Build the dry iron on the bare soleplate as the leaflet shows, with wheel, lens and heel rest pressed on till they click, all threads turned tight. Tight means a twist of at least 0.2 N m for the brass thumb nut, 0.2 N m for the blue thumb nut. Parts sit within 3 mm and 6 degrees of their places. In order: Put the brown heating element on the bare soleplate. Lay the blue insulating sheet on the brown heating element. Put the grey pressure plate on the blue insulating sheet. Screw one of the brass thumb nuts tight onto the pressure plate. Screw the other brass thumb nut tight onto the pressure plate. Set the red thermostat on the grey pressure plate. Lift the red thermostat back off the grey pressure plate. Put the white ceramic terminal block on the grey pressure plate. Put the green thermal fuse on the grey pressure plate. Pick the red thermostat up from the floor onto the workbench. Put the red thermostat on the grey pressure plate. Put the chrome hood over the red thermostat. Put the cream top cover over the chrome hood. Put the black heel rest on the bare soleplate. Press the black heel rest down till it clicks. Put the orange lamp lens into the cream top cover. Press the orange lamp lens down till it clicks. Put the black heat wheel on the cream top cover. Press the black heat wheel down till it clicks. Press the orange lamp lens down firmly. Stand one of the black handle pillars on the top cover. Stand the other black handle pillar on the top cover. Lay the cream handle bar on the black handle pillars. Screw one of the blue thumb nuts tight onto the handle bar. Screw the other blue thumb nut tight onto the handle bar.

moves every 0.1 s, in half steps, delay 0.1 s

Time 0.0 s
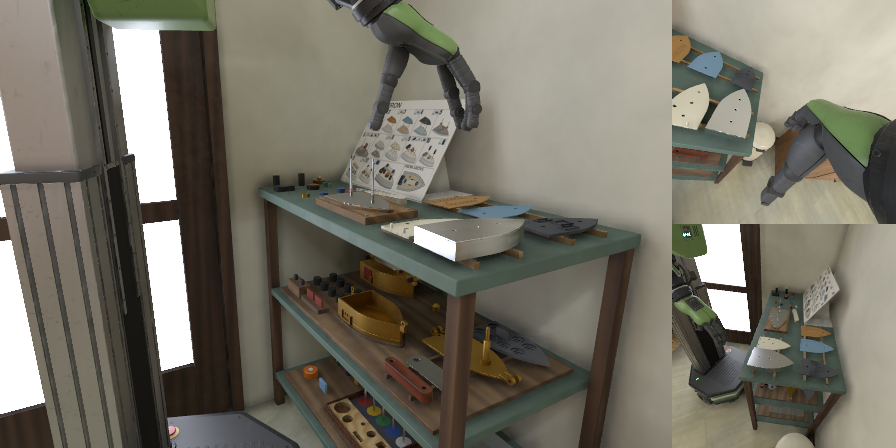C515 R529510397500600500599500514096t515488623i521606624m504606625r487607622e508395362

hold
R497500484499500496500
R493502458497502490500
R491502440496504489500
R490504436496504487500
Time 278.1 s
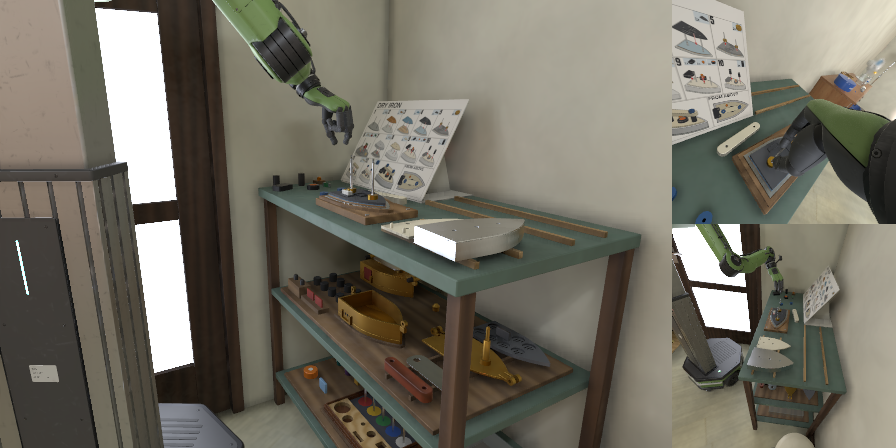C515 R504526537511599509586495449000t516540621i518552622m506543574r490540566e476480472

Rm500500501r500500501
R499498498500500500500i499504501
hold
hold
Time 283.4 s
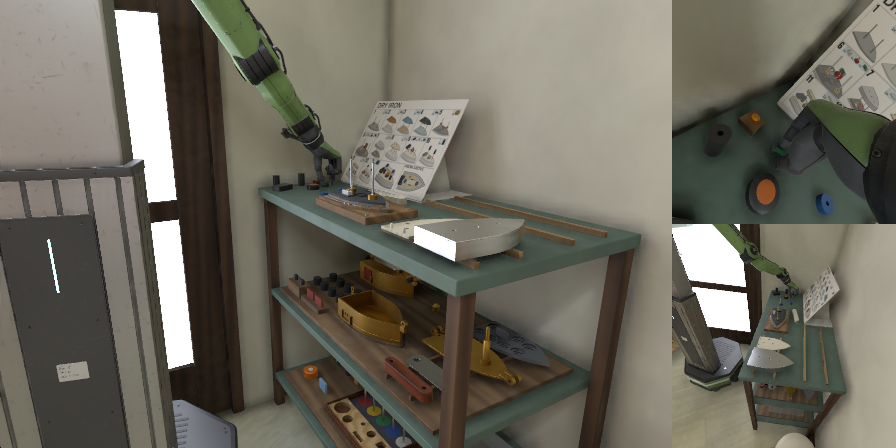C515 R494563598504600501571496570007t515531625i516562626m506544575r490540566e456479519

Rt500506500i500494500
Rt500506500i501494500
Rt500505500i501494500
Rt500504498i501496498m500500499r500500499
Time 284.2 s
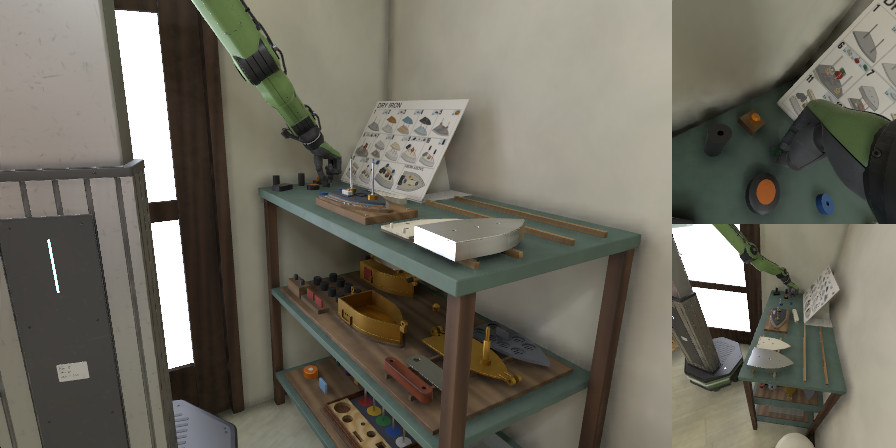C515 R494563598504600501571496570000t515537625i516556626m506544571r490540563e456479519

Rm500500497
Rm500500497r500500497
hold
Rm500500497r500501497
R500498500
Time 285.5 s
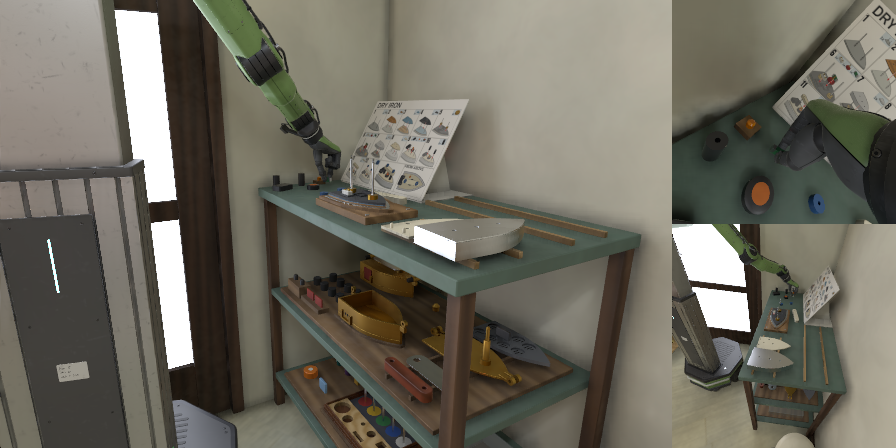C515 R494557598505600501573495568000t515537625i516556626m506545565r490542557e459479514

R471450494502490493500
R463452491502486493500
R461458489503486495500
R465466490501488496500
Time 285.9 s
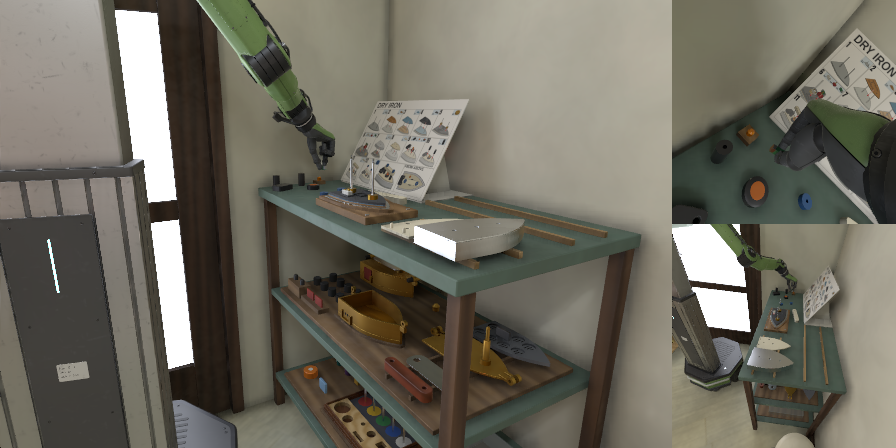C515 R488547597509599504569491572000t515537625i516556626m506545564r490542557e464480505

R472474490499492498500
R481488493500496500500
hold
hold
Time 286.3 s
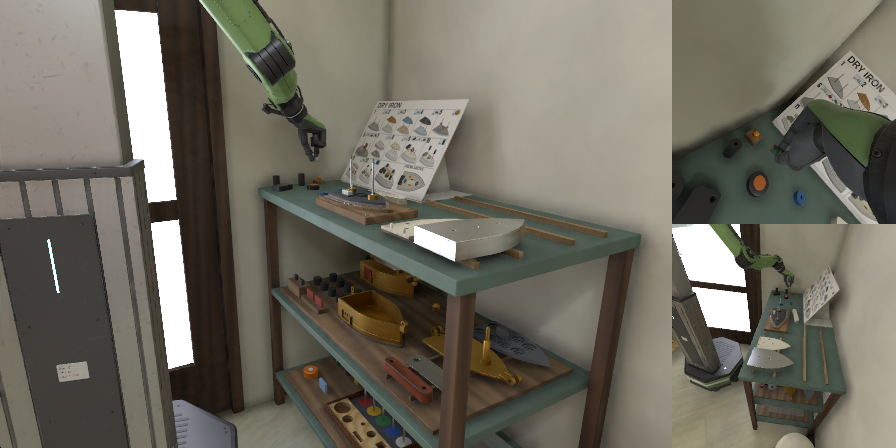C515 R483542595511599505565489576000t515537625i516556626m506545564r490542557e466480501

hold
hold
R500498500
B500500497
B500500487
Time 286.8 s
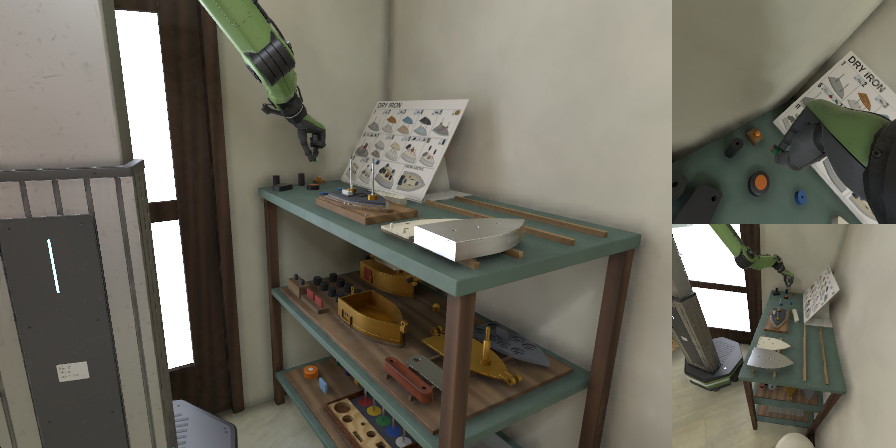C515 R483542595511599505565489575000t515537625i516556626m506545564r490542557e466480501

B500500472
R503500497500500500500 B500500457
B500500445
B500500436
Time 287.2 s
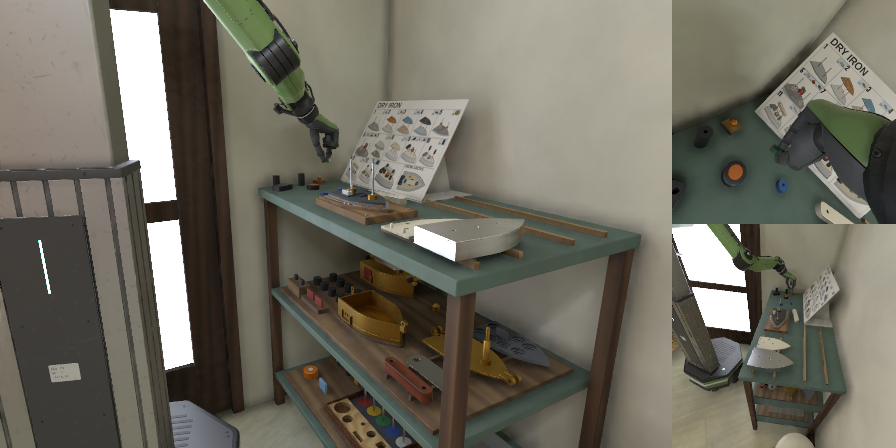C515 R499543582511599503573489567000t515537625i516556626m506545564r490542557e471480491

Rt502509497 B500500430
R500500500 B500500427
B500500427
B500500429
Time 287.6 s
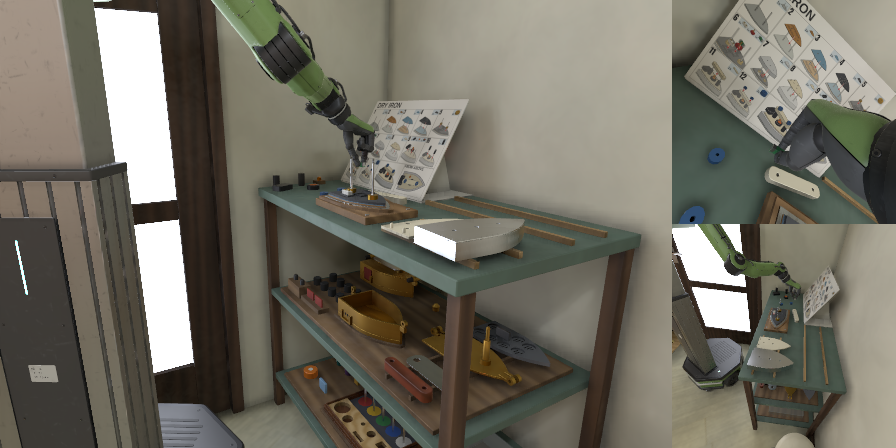C515 R521543557512599501584489553000t515538624i516556626m506545564r490542557e476480476

B500500435
B500500444
B500500455
B500500469
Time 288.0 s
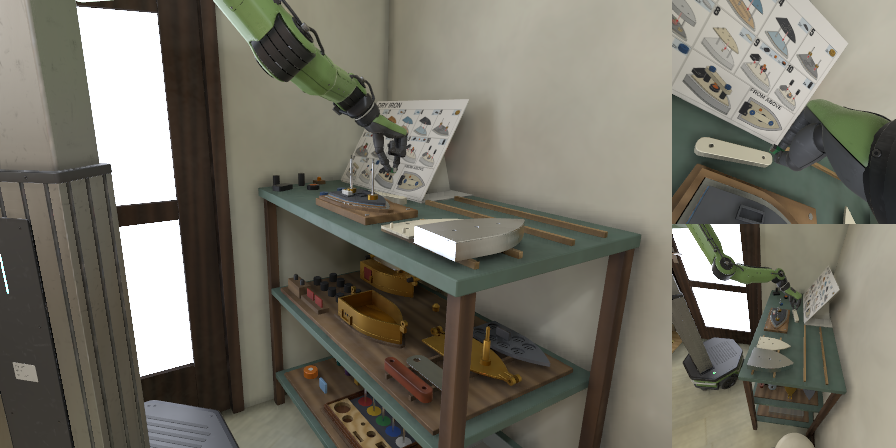C515 R539543527512599499593489535000t515538624i516556626m506545564r490542557e479480454

R499498503 B500500483
R497498505
hold
hold
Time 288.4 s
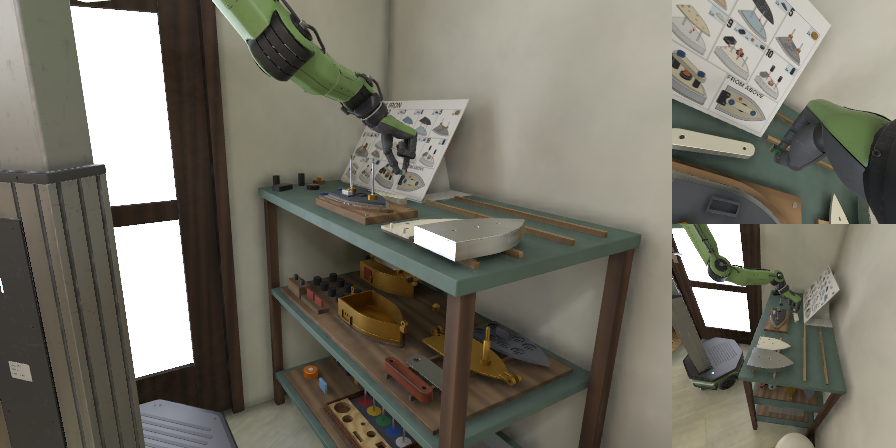C515 R541543523512599499594489532000t515538624i516556626m506545564r490542557e479480451

hold
hold
R486490502499496498500
R470478505499492498500
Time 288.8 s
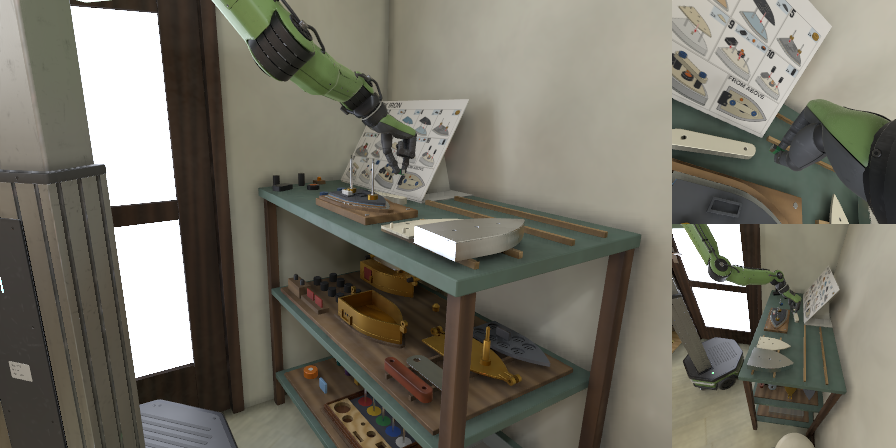C515 R540542523512599499594489533000t515538624i516556626m506545564r490542557e479480450

R455468504499490498500
R444464503499488498500
R439462500499486498500
R441466500499486498500
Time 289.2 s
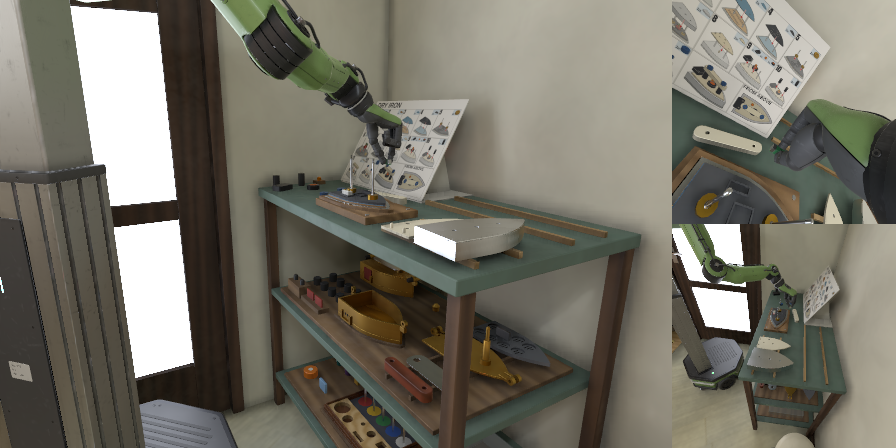C515 R531535524514599499591488540000t515538624i516556626m506545564r490542557e478480445

R448472500499488498500
R458480499500492500500
R477490499498496501500
R492498501
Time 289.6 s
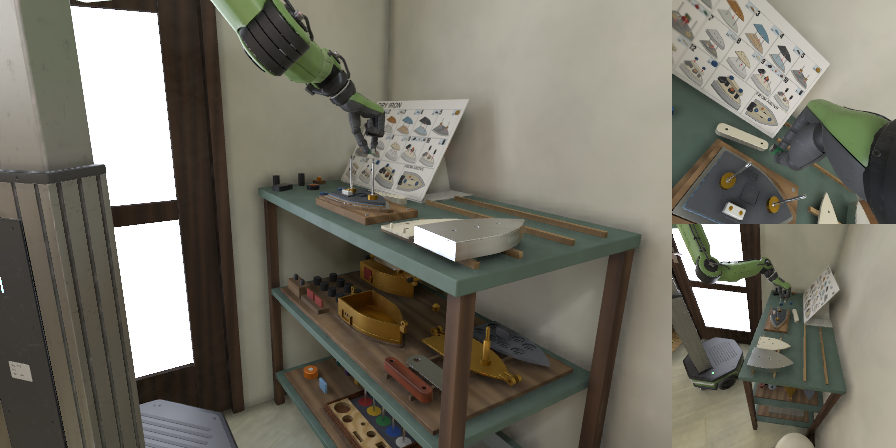C515 R521529523515599500587487547000t515538624i516556626m506545564r490542557e478479438

hold
hold
hold
hold
R500528500501500504500
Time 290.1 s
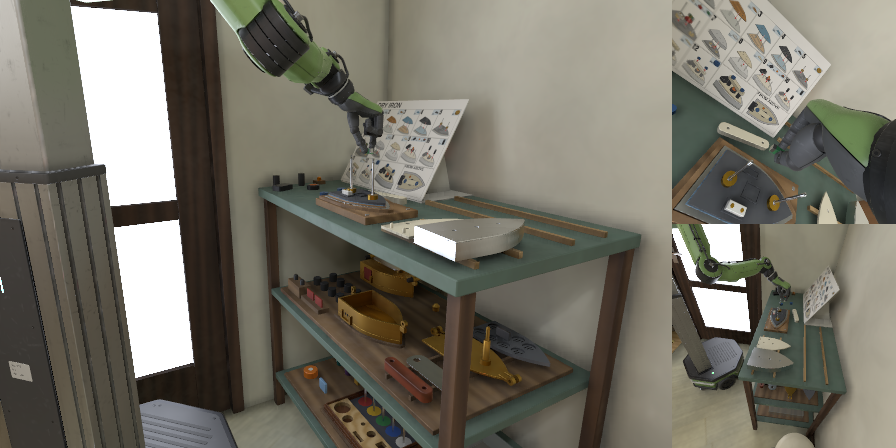C515 R521530523514599500587488547000t515538624i516556626m506545564r490542557e477479439

R503558501501498508500
R503570501501498508500
R503566501501500508500
R502558499500500506500
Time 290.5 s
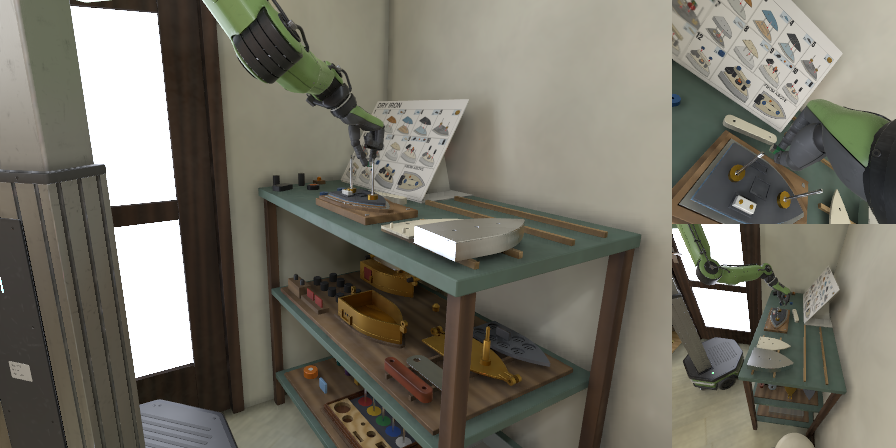C515 R521541524510600500587492548000t515538624i516556626m506545564r490542557e473483442

R502546499501500504500
R502532499501500504500
R500522500
R500514500
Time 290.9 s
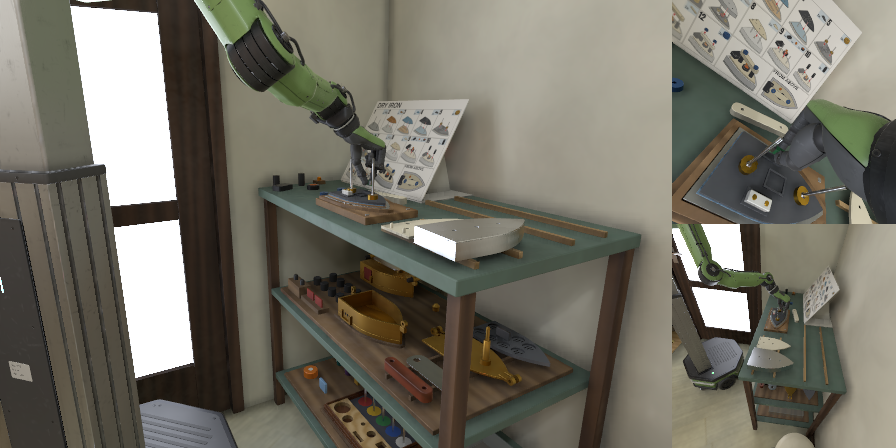C515 R521551524506600500588495548000t515538624i516556626m506545564r490542557e470485445

R500510500
R500506500500500500500
R500504500
hold
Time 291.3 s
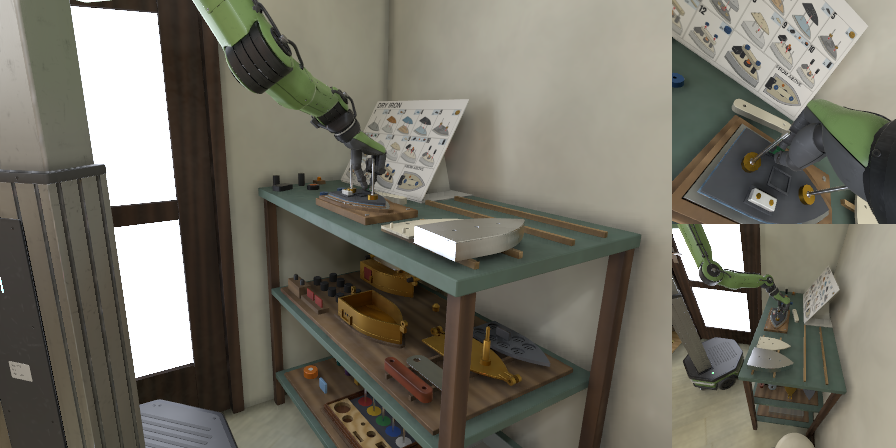C515 R522553524505600500588495548000t515538624i516556626m506545564r490542557e470485445

hold
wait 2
R499500498498500501500
R499502498
R500506500
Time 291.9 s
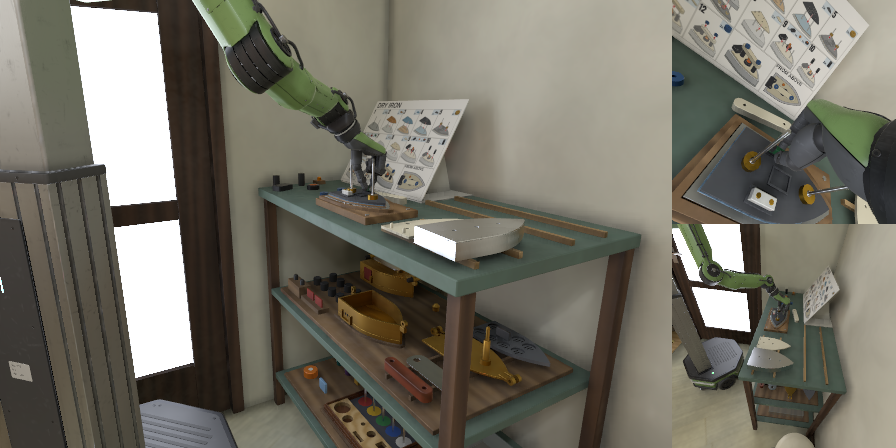C515 R522553523505600499588496548000t515538624i516556626m506545564r490542557e470486445

R500506500
R498504501
R498502501t501508498
hold
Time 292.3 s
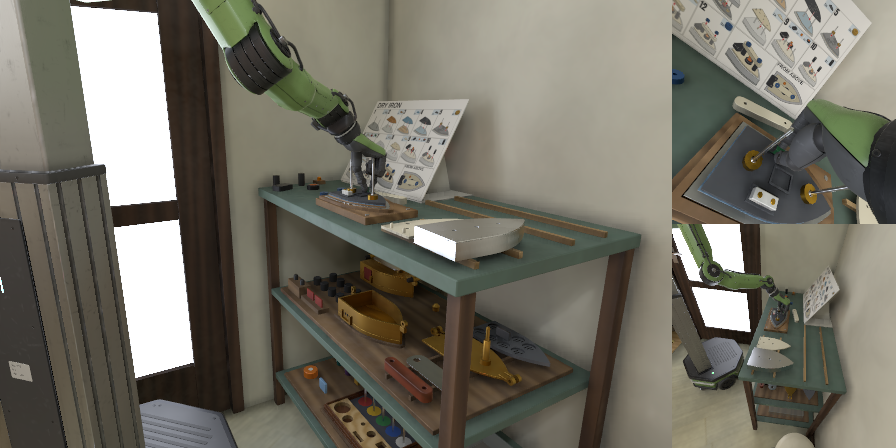C515 R521554523505600499588496548000t515538624i516556626m506545564r490542557e470486446

hold
Rt501504499i501495499
Rt500500499i500501500
Rt500499500i500501500
